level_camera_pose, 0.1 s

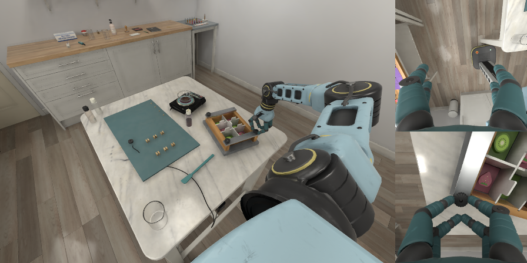R 309 560 570, 0 100 0, -65 0 76, 21, tips 19 -18 131, 19 19 131, -19 6 127, -19 -6 127. L -481 179 -109, 0 100 0, 85 0 53, 112, tips 19 66 131, 19 -66 131, -19 -66 131, -19 66 131. Base. Head -43 46. Camera 654, 0 71 70, 100 0 0
R577640392500600500435500576021t500500500i500500500m500500500r500500500 L380545223500600500585500553112t500500500i500500500m500500500r500500500 B500500500 E500500

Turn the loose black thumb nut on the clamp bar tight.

R576640394500600500411500546026t500496500i500504500m500504500r500496500
